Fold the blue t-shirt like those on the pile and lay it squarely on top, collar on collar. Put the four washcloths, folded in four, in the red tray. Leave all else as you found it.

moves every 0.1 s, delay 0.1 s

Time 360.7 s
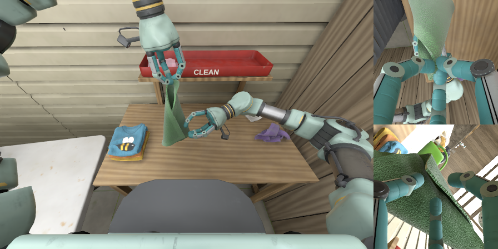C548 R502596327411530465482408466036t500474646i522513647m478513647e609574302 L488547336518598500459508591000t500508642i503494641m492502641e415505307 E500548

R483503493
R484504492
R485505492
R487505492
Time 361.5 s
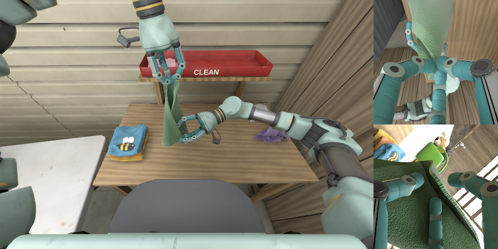C548 R494599324411530465482408466036t500474646i522513647m478513647e604577305 L488547336518598500459508591000t500508642i503494641m492502641e416505307 E500548

R499499498
hold
hold
hold
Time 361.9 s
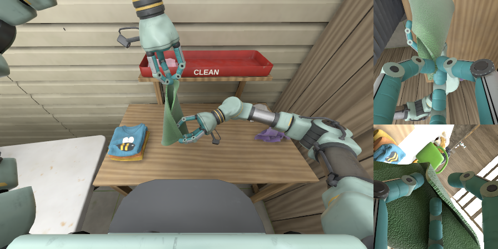C548 R493599324411530465482408466036t500474646i522513647m478513647e604577305 L488547336518598500459508591000t500508642i503494641m492502641e415505307 E500548

hold
hold
hold
hold
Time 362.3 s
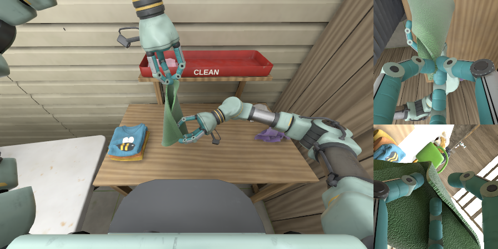C548 R493599324411530465482408466036t500474646i522513647m478513647e604577305 L488547336518598500459508591000t500508642i503494641m492502641e415505307 E500548

hold
hold
hold
hold
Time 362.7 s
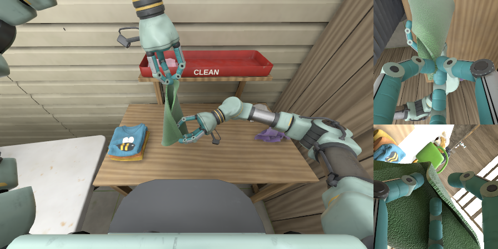C548 R493599324411530465482408466036t500474646i522513647m478513647e604577305 L488547336518598500459508591000t500508642i503494641m492502641e415505307 E500548

hold
hold
hold
hold
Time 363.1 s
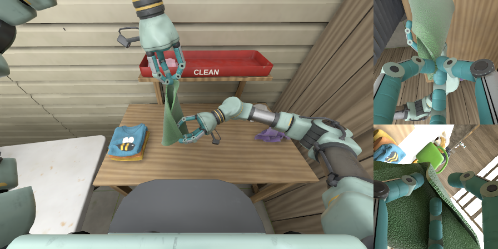C548 R493599324411530465482408466036t500474646i522513647m478513647e604577305 L488547336518598500459508591000t500508642i503494641m492502641e415505307 E500548

hold
hold
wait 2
R496500498
R494501497t500504500i497498500m503498500
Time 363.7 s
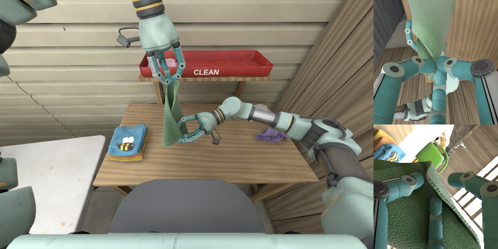C548 R493599324411530465482408466036t500474646i522513647m478513647e604577305 L488547336518598500459508591000t500508642i503494641m492502641e415505307 E500548

R492501496t500505500i496497500m504498500
R493501496t500505500i496497500m504498500
Rt500505500i496497500m504498500
Rt500504500i496498500m504498500
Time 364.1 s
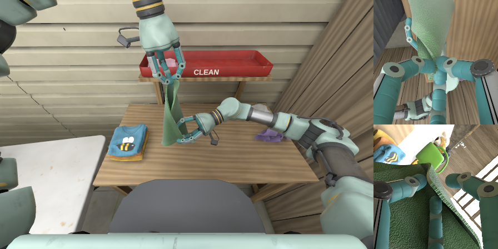C548 R491600323411530465482408466028t500479646i519511647m481511647e603577305 L488547336518598500459508591000t500508642i503494641m492502641e416505307 E500548

Rt500512495i485491492m515491492
Rt500503500i497499500m503498500
Rt500503501i498499501m502499501
Ri501501503
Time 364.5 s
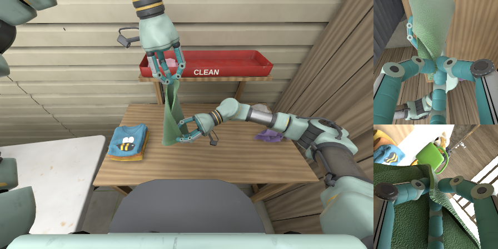C548 R491600323411530465482408466007t500488644i510505643m491505643e603578306 L488547336518598500459508591000t500508642i503494641m492502641e415505307 E500548

Rt500503501i498499501m502499501
Rt500505500i496498500m503498500
Rt500505500i496498500m504498500
Rt500505500i496498500m504498500
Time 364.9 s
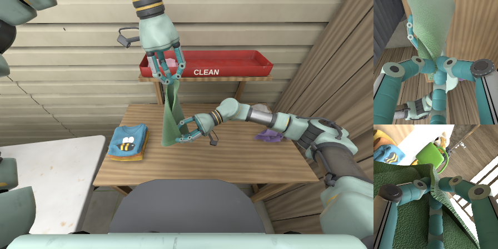C548 R491600323411530465482408466008t500489647i510506646m489506646e603578306 L488547336518598500459508591000t500508642i503494641m492502641e416505307 E500548

Rt500506500i496497500m504498500
Rt500506499i495496499m505497499
Rt500508499i496497499m506497499
Rt500504498i498498498m506497499
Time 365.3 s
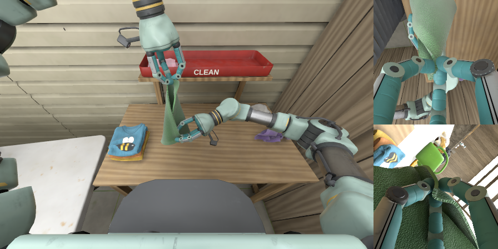C548 R491600323411530465482408466004t500492648i509507648m491505648e603578306 L488547336518598500459508591000t500508642i503494641m492502641e416505307 E500548

Rm507497499
Rm508496499
Rt500512494i486491492m512493492
Rt500524485i470482478m526485477
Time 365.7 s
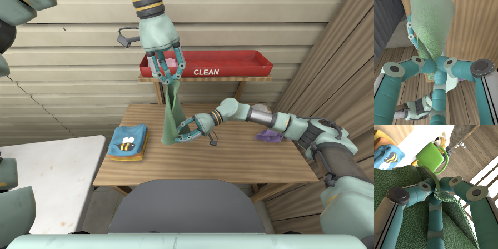C548 R491600323411530465482408466002t500493648i512507649m494503649e603578306 L488547336518598500459508591000t500508642i503494641m492502641e415505307 E500548

Rt500534474i459476461m537479459
Rt500535472i459475457m539478456
Ri459475458
Rt500534473
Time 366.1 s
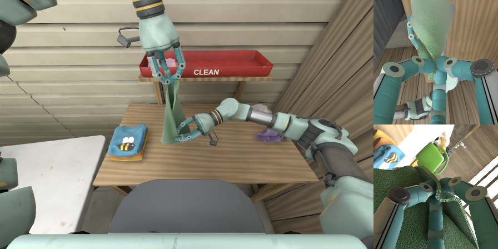C548 R491600323411530465482408466000t500495647i510507648m495503648e603578306 L488547336518598500459508591000t500508642i503494641m492502641e415505307 E500548

hold
hold
hold
hold
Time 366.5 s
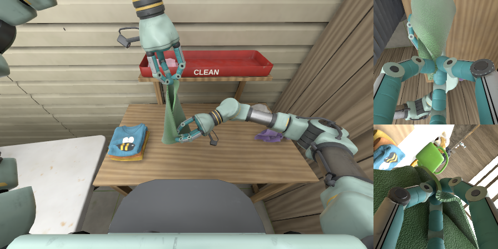C548 R491600323411530465482408466000t500495647i509507648m495503648e603578306 L488547336518598500459508591000t500508642i503494641m492502641e415505307 E500548

hold
hold
hold
R503498499501500498500 L498499499500498500500
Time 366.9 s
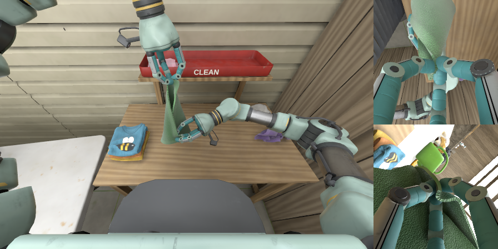C548 R491600323411530465482408466000t500495647i509507648m495503648e603578306 L488547336518598500459508591000t500508642i503494641m492502641e415505307 E500548

R508497499502501497500 L497500499499495499500
R514496500503501494500 L494502499498491499500
R520495500504501493500 L492503498496488498500
R525493501505501491500 L491504498495485498500
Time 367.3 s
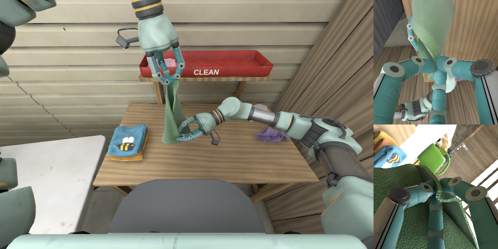C548 R493599323412533466479409465000t500495647i510507648m495503648e605575305 L487547337518598499455509589000t500508642i503494641m492502641e415505307 E500548

R528492501506501489500 L490505499495483497500
R530490502507502488500 L490507499494481497500
R530490502507502487500 L490508499494480497500
R529488503507502487500 L490509498494480497500
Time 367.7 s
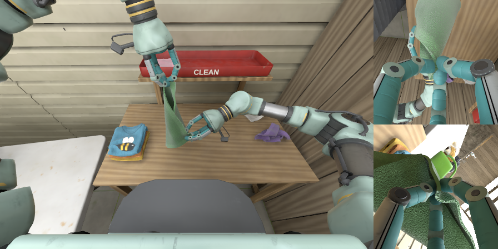C548 R502598324416544470469414460000t500495647i510507648m495503648e610567303 L484549337521598497441515579000t500508642i503494641m492502640e411508307 E500548

R528487502507501487500 L491510497494480497500
R528486503507501488500 L491512497494480496500
R527485503507501488500 L492513497494480496500e486513499
R527485504507502488500e509469492 L493513497494480496500e487513499
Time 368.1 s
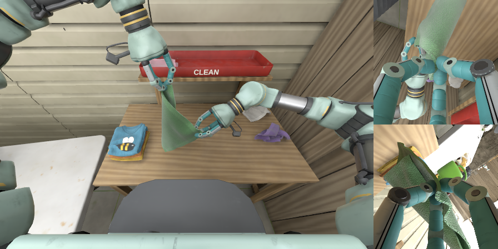C548 R511595325422558476457422454000t500495647i509507648m495503648e616557300 L482553336525597496425522563000t500508642i502494641m492503640e406513307 E500548

R526483504507502487500e507468493 L494514497494480497500
R525483504507502487500 L495515497494480497500
R524482504507502487500 L496516496494480497500
R523481504507502488500 L497517496494480497500
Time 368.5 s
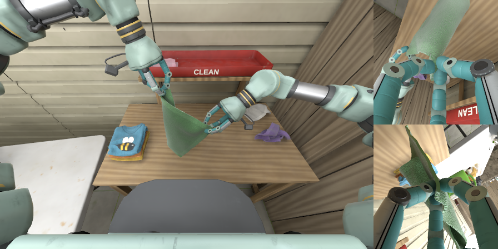C548 R520590327431570482446433450000t500495647i509507648m495503648e619547297 L480557336530595496414529543000t500508642i502494641m492503640e401517306 E500548

R522480504507502488500 L497517496494480497500
R521480504506501487500 L498518496494480497500
R520479504506501487500 L499518495494480497500
R518478505507501487500 L500519495494480496500
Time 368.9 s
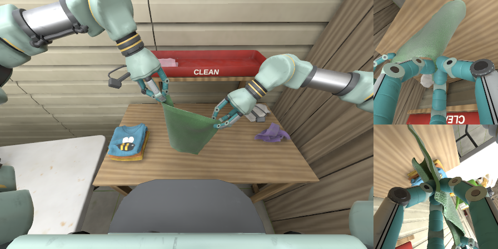C548 R528585329440579489436445447000t500495647i509507648m495503648e621539294 L479563335534594496408534521000t500508642i502494641m492503640e397522306 E500548

R517478505507502488500 L501519495494480496500
R515479505507502488500 L502519495494481497500i475520474
R513481504506502490500 L503518495495483497500
R510484503504501492500 L503514496496487498500
